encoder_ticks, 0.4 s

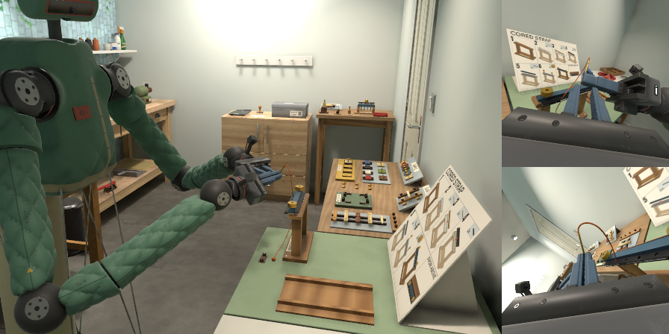R joints 21 25 -35 118 -145 21 42, 749 18 216, 68 72 11, 60 -47 -65, 2. L joints 18 33 -31 124 -145 27 6, 722 49 208, 71 -70 -1, -70 -71 0, 20. Torso joints 762. Base. Camera 961 -1217 597, -22 94 -27, 97 23 1
2283,2336,1654,3395,397,2285,2524,2,2248,2424,1692,3463,394,2350,2120,20,762,0,0,2048

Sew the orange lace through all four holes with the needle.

2270,2355,1640,3377,361,2307,2131,0,2264,2405,1682,3445,389,2355,2116,20,762,0,0,2048
